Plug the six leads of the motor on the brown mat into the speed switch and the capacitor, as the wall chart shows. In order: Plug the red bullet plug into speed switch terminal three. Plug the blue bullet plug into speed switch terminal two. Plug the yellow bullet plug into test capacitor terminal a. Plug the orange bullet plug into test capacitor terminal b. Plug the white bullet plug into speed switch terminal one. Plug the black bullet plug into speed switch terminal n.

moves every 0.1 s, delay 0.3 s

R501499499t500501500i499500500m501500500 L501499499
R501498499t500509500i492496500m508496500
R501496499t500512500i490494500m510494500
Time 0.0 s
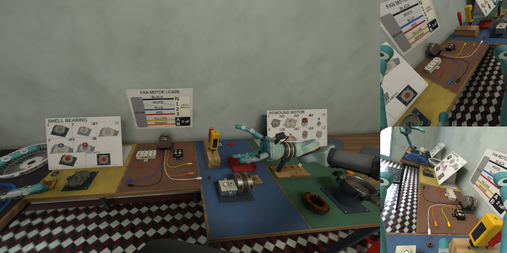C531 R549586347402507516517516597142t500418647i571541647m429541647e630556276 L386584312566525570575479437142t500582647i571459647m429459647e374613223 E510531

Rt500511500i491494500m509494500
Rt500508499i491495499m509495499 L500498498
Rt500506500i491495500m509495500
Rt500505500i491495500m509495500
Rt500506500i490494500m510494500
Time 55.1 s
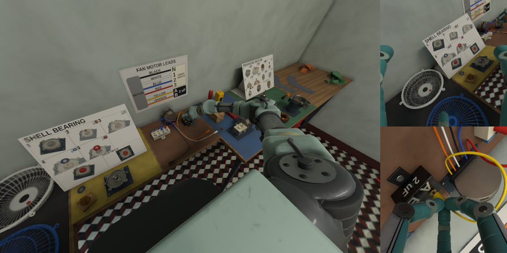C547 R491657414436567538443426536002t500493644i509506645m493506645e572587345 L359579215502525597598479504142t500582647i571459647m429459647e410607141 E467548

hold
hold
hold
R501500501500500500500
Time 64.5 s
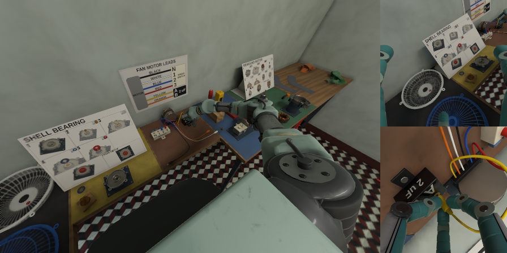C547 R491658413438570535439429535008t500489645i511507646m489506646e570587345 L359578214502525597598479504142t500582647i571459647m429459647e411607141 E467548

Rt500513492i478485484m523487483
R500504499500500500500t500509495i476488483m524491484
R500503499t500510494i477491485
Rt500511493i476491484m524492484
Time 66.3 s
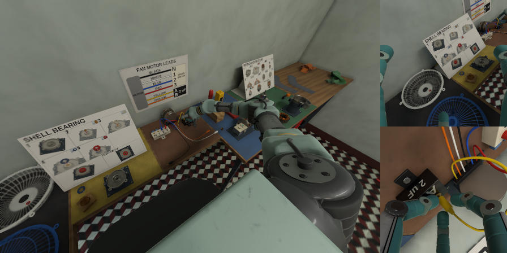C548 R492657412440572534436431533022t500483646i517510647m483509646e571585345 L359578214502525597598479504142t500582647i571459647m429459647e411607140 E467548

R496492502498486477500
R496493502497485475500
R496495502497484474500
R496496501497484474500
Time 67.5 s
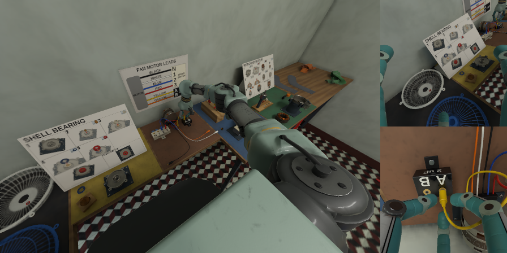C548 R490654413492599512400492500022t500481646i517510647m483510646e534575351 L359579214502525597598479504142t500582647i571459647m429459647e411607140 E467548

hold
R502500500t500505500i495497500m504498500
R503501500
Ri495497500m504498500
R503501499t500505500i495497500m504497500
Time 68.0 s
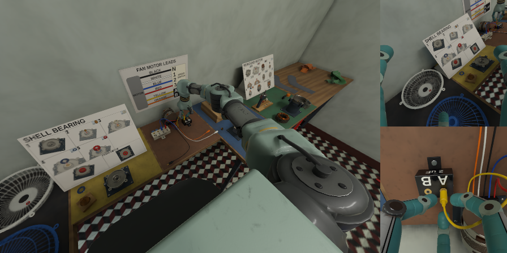C548 R490654413494599511400494499022t500481646i517510647m483510646e533575351 L359578214502525597598479504142t500582647i571459647m429459647e411607140 E467548

Ri495497500m504497500
Rt500505500i495497499m504497500
Rt500505500i499500499m505498500
Rt500505500m505498500
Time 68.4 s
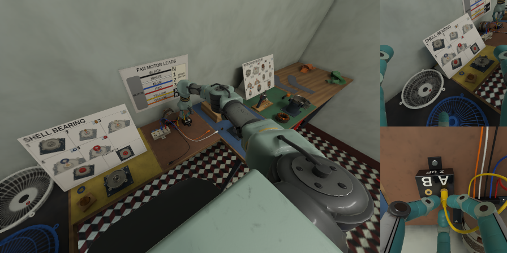C548 R490654414494599511400494499010t500488646i511506647m488507647e533576351 L359578214502525597598479504142t500582647i571459647m429459647e411607140 E467548

R502501499t500503498i494496497m505497497
R502503499t500507496i488493495m510494494
R501505499t500507496i487492494m511493493
R502507499t500509496i487493493m512493493
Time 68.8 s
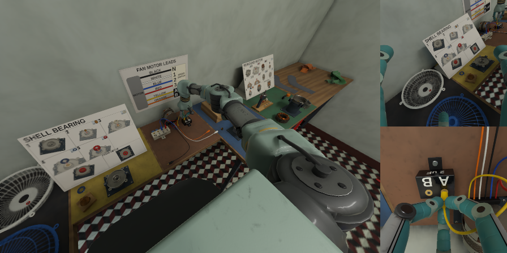C548 R490654414494599511400494499004t500492647i510506647m491506648e533576351 L359578214502525597598479504142t500582647i571459647m429459647e411607140 E467548

R502509499t500507497i490494495m510495495
R502511499t500505498i492495496m508496496
R502511499t500505497
hold
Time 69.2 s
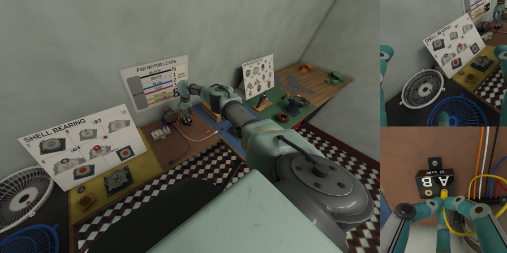C547 R490655414494599512400494499001t500492646i507504646m491504647e532577351 L359579214502525597598479504142t500582647i571459647m429459647e411607141 E467548

hold
hold
R503511499
R503513499
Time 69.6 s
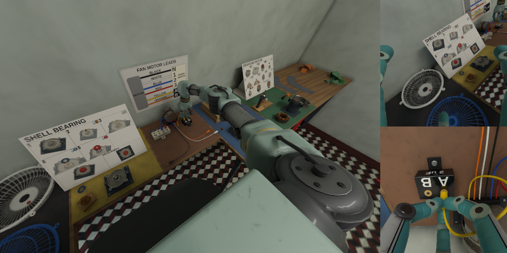C547 R490655415493599512400493499002t500492646i507504646m491504647e531577352 L359579215502525597598479504142t500582647i571459647m429459647e411607142 E467548

R503514498
R503515498
hold
hold
hold
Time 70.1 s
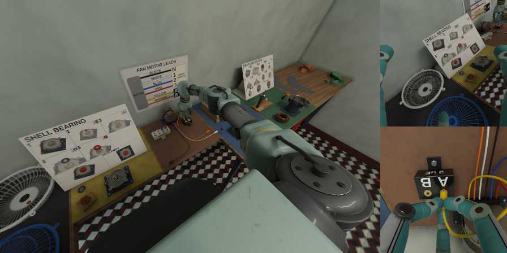C547 R490655415493599512400493499002t500492646i507504646m491504647e530578352 L359579215502525597598479504142t500582647i571459647m429459647e411607142 E467548

R503506500t500504498i494496497m507497496
R503503500t500497500i501501499m500501498
R503500500t500490501i509505501m493505500
R503497500t500487501i511506501m491506500
R504494499t500488501i512507502m490506501
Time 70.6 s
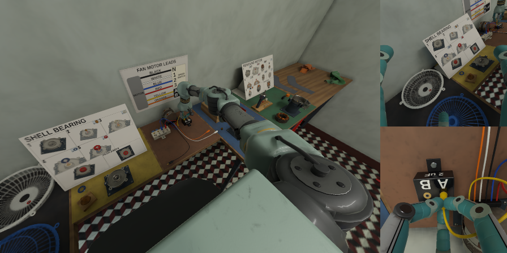C547 R490656414493599512400494499003t500491646i507504646m491505646e530578351 L359579215502525597598479504142t500582647i571459647m429459647e411607142 E467548

R506490498t500495500i509505501m495503500e508490504
R515485495501498498500i503502500m498501500
R527482492501496495500
R538480485502492490500i498499500
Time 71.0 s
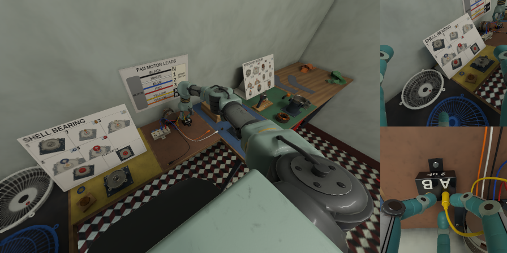C548 R491656413494599511400494499027t500478647i519511647m482511646e533576350 L359578214502525597598479504142t500582647i571459647m429459647e411606140 E467548

R544481477503488484500
R545485469504484478500
R544490464505481474500
R542497461505479471500
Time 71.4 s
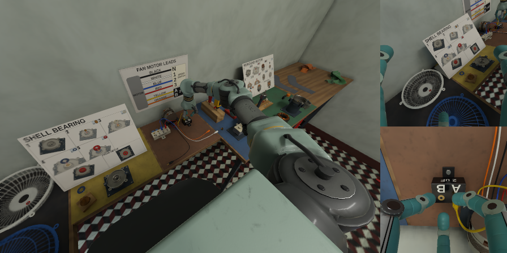C548 R501650410502599514400503492027t500478647i519511647m481511646e545569353 L359578214502525597598479504142t500582647i571459647m429459647e411606140 E467548

R540502460506478470500
R537508460506478469500
R535513461506478470500
R528521466505480472500
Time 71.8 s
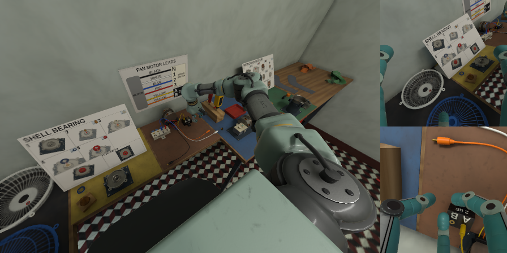C548 R515648399527594523410533472027t500478647i518511647m481511646e555564353 L359578214502525597598479504142t500582647i571459647m429459647e411606140 E467548

R522528472504482476500
R516534483503488483500
R512534492502493489500e482523498
R508524498501497495500
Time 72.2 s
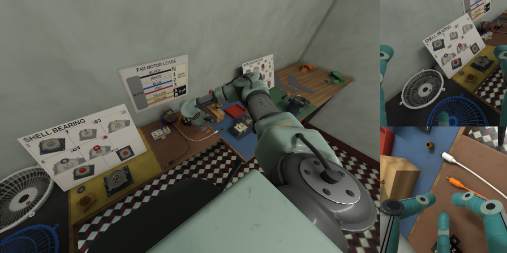C548 R525654388547580537433560457027t500478647i518511647m481511646e554566353 L359578214502525597598479504142t500582647i571459647m429459647e411606140 E467548

R504513500
hold
hold
hold
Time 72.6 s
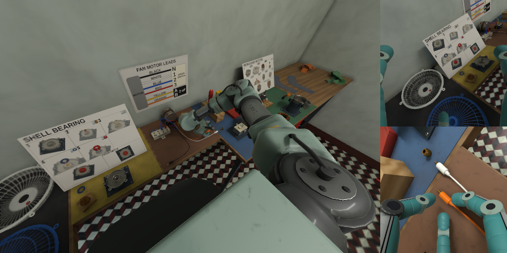C548 R528662386552574542442567454027t500478647i518511647m481511646e550572352 L359578214502525597598479504142t500582647i571459647m429459647e411606140 E467548

hold
R506502508500499500500
R510506515500498500500
R511510515
R508513510
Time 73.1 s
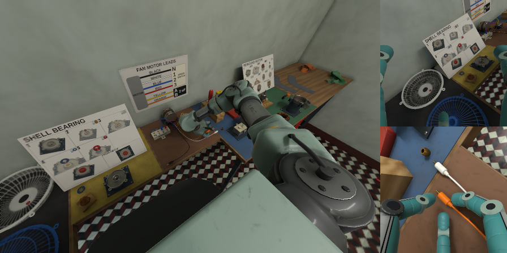C548 R528663387552574542442567454027t500478647i518511647m481511646e550572353 L359578214502525597598479504142t500582647i571459647m429459647e411606140 E467548

R505515504
R502514501
R501510499
hold
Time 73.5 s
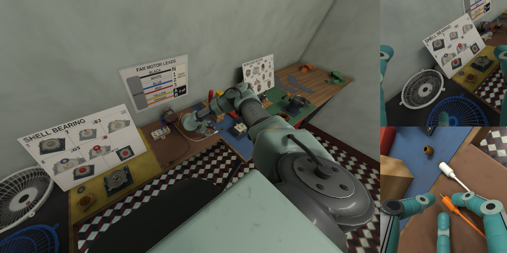C548 R531667391552574543443567453027t500478647i518511647m481511646e550575352 L359578214502525597598479504142t500582647i571459647m429459647e411606140 E467548

R503506500i500505501m499504502
Ri501506501m499506502
Ri501507502m499507503
Ri501508502m498508503
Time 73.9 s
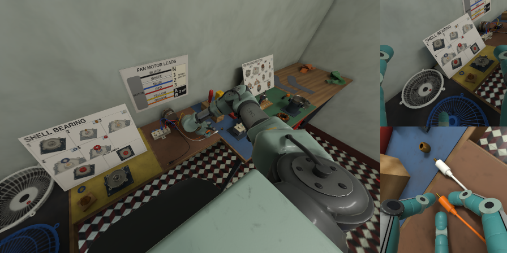C547 R530668392552574543443567453024t500478647i518505645m482506645e550577352 L359579215502525597598479504142t500582647i571459647m429459647e411607141 E467548

Rt500499500i486497496m514496495
Ri485497495m515495494
Rm514496494
Ri495503500m506501499
Ri496505501m505503500
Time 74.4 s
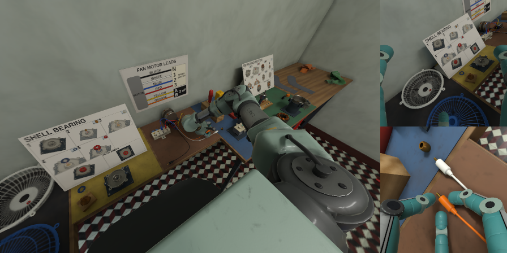C547 R530669392551574543443567453018t500478647i515504644m487504644e550577352 L359579215502525597598479504142t500582647i571459647m429459647e411607141 E467548

Ri497505501m504503500
Ri497505501
hold
hold
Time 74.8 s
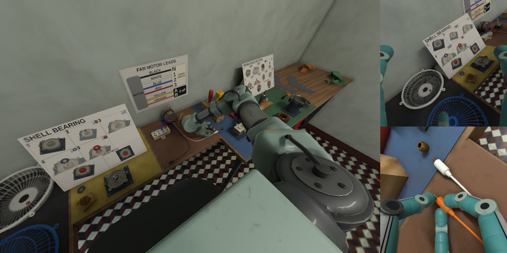C548 R531669391552574543443567453014t500478646i512502644m490502643e550577352 L359578214502525597598479504142t500582647i571459647m429459647e411607141 E467548

hold
Rt500508500i503507503m496506503
Rt500503499i500505501m498504502
Rt500508496i492500497m507500498
Rt500512493i483495491m516494492
Rt500516491i477492486m522491486
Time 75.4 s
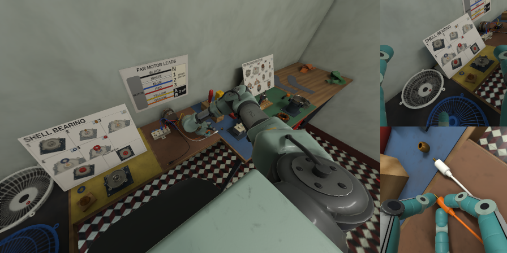C548 R531669392552574543443567453012t500482646i513503644m489503644e550577352 L359578214502525597598479504142t500582647i571459647m429459647e411607141 E467548

hold
Ri478493486
Rt500508496
R502498499i478494486
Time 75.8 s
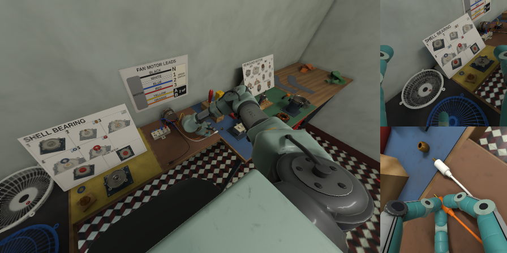C548 R531669391552574543443567453005t500489642i511501643m490501643e550577352 L359578214502525597598479504142t500582647i571459647m429459647e411607141 E467548

R502491499m521494486
R502481500499501502500
R501469501500501503500
R499462502499504508500i479495487
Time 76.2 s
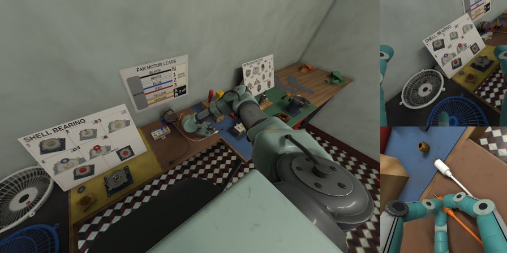C548 R531669391552574543443567453003t500491641i510500643m491500643e550577352 L359578214502525597598479504142t500582647i571459647m429459647e411606141 E467548

R498460503499508514500
R495463507498513521500
R492469510498517527500
R489476513497519531500
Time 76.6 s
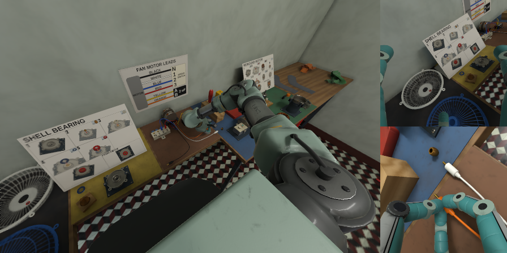C548 R530659392548578541437563454003t500492641i511500643m491500643e556569352 L359578214502525597598479504142t500582647i571459647m429459647e411606140 E467548

R487482515497519533500
R485487516497519533500
R484490516498519533500
R484492516498520533500
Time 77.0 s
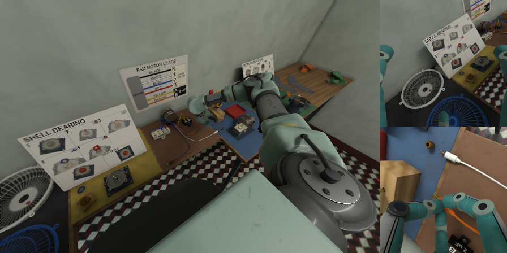C548 R526651395528591531413538468003t500492641i511500643m491500643e566564351 L359578214502525597598479504142t500582647i571459647m429459647e411607140 E467548

R484493517498520533500
R483494517498520534500i478496487
R482496517498519534500
R481497518498519533500
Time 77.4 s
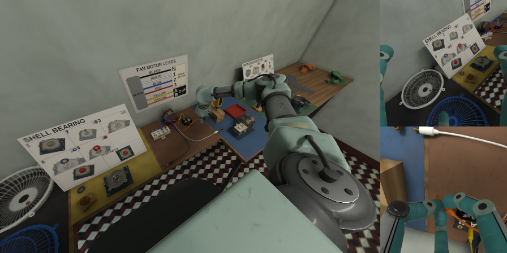C548 R520648400500597525401503488003t500492641i511500643m491500643e574565349 L359578214502525597598479504142t500582647i571459647m429459647e411606140 E467548

R480498518498519533500e510513494
R478500519497519533500e504514496
R475502520498519533500e500520496
R473504521498519531500
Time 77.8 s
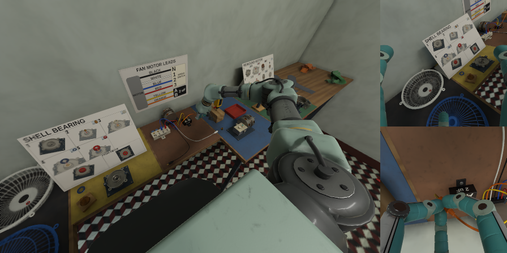C548 R512648406470592525406467509003t500492641i511500643m491500643e579568346 L359578214502525597598479504142t500582647i571459647m429459647e411606140 E467548

R472508520498517528500
R475514517499513522500
R481520513499509516500
R488520507500506509500
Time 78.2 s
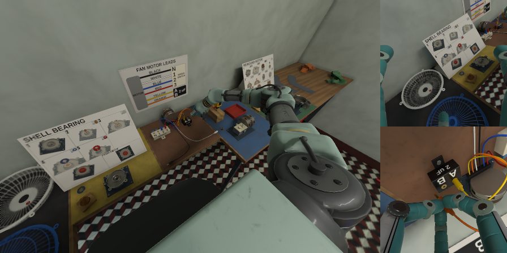C548 R503649413446578531426438528003t500492641i511500643m491500643e578575345 L359578214502525597598479504142t500582647i571459647m429459647e411607140 E467548

R494514503
hold
hold
hold
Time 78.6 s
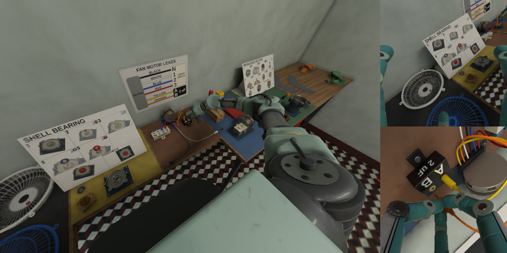C548 R498655416439571535438429535003t500492641i511500643m491500643e574584345 L359578214502525597598479504142t500582647i571459647m429459647e411607140 E467548

hold
R501502497502500505500
R501504496505500508500
R502505497505500508500m521495486
R501503500
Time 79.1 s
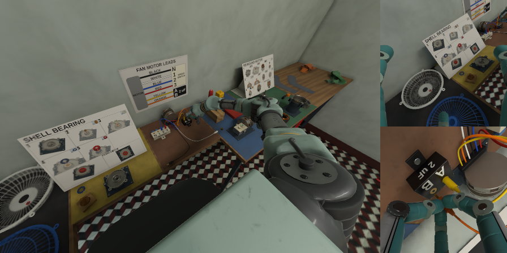C548 R497655416439570536439429535003t500492641i511500643m491500643e573585344 L359578214502525597598479504142t500582647i571459647m429459647e411607140 E467548

R500502502
R499502502
R500503500
R500502499
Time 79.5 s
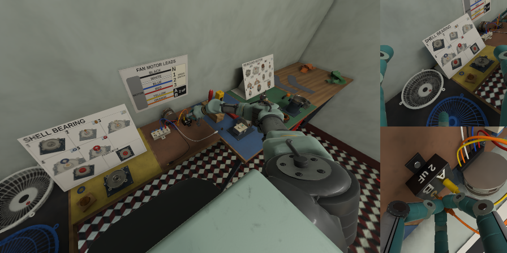C548 R497657416434564539444423531003t500492641i511500643m491500643e575589342 L359578214502525597598479504142t500582647i571459647m429459647e411607140 E467548

R501501499
hold
hold
hold
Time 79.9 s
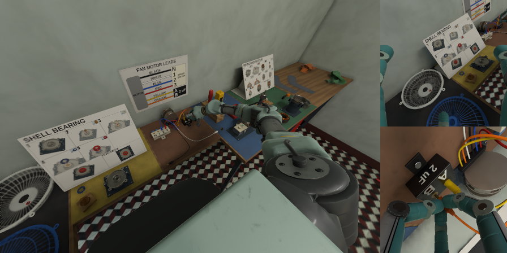C548 R497658416433564539444423531003t500492641i511500643m491501643e574590342 L359579214502525597598479504142t500582647i571459647m429459647e411607140 E467548

R501502499t500509495i474494483m525492483
R501504499t500512492i471492478m528490478
R502507499i470492478m529490477
R502509499i471489477m528488477
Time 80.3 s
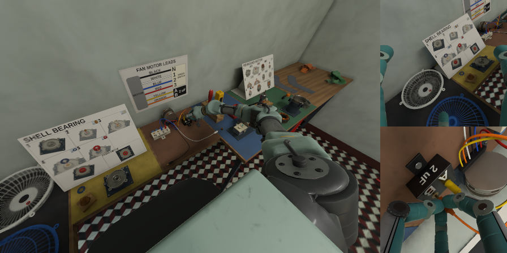C548 R497658416433564539444423531003t500492640i511500643m491501643e574591342 L359578214502525597598479504142t500582647i571459647m429459647e411607140 E467548

R502511498
R502512498
R502513498
R502513498
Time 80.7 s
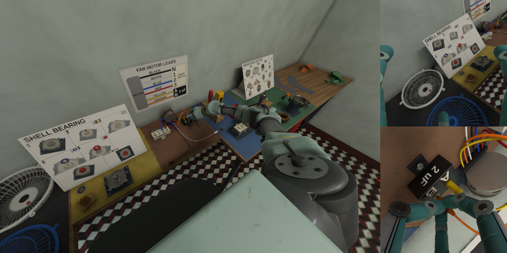C548 R497659417433563539445423531001t500494639i510501643m491501643e573592342 L359579214502525597598479504142t500582647i571459647m429459647e411607141 E467548

R502513498
hold
hold
hold
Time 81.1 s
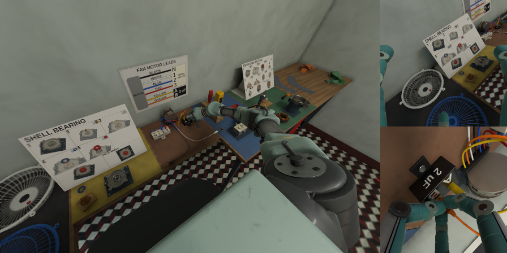C547 R497661417433563539445422531000t500495639i510501643m491502643e572594342 L359579215502525597598479504142t500582647i571459647m429459647e411607141 E467548

R503503498t500506496i474489480m525489480
R503500497t500498502i486496492m513496492
R505497497t500487507i502505501m497505501
R507495495t500484507i509509503m491509503
R511491493t500484507i510510504m490510504
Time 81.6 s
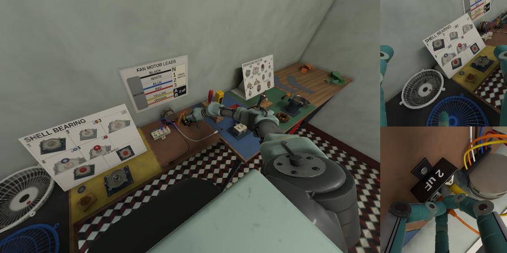C547 R497661417433563539445422531000t500495638i510502643m490502643e573594341 L359579215502525597598479504142t500582647i571459647m429459647e411607141 E467548

R514488491t500485506i509509503
R520484488500499499500t500486505i503503501m497502501e524480498
R526479485500498497500t500488504
R531476481500495491500i499499500
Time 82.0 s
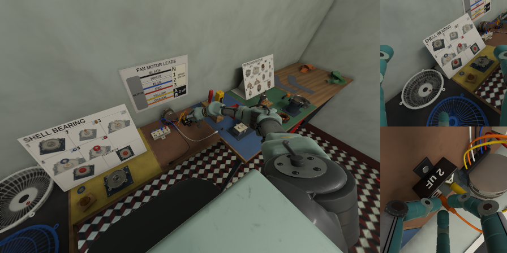C548 R499659415433564539445423531021t500485644i518510646m483510646e577591341 L359578214502525597598479504142t500582647i571459647m429459647e411607140 E467548

R535475478500491484500t500502499i499499500
R534479476500487476500t500506498
R532484477500485470500t500506498
R529490479501484467500
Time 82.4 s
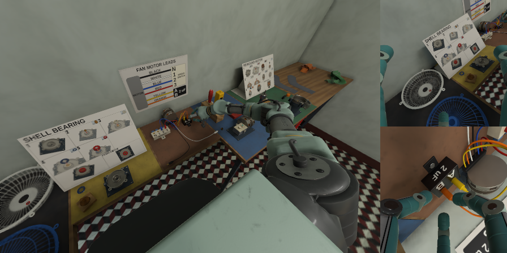C548 R507654411436567537440426529032t500472649i519512647m481511647e586580340 L359578214502525597598479504142t500582647i571459647m429459647e411607140 E467548

R527493481501483465500
R525496482501483465500t500501500
R523497483501482464500
R521498483501482464500
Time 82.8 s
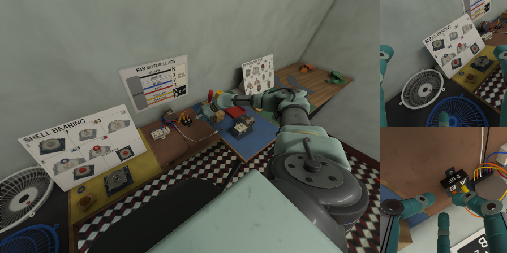C548 R517649403454584529416448517028t500478647i519511647m481511647e590570341 L359578214502525597598479504142t500582647i571459647m429459647e411607141 E467548

R520499483501482464500
R520500482501482464500
R518502482501482464500
R518503482500482464500
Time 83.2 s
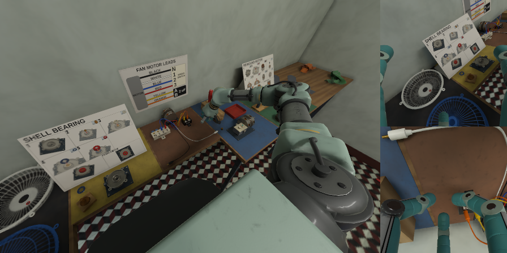C548 R526649398484596524401484499027t500479647i519511647m481511647e586566343 L359578214502525597598479504142t500582647i571459647m429459647e411607140 E467548

R517505483501482464500e467497514
R516508483501482464500
R514511483501483465500
R512516485501484468500
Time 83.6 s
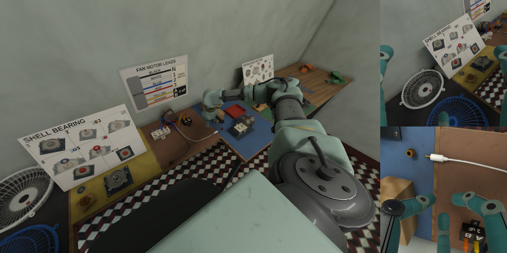C548 R533650392517595525405523479027t500479647i519511647m481511647e578565347 L359578214502525597598479504142t500582647i571459647m429459647e411607140 E467548

R510521488501486472500
R509527493500490479500
R508529497500494486500
R506522500500497493500
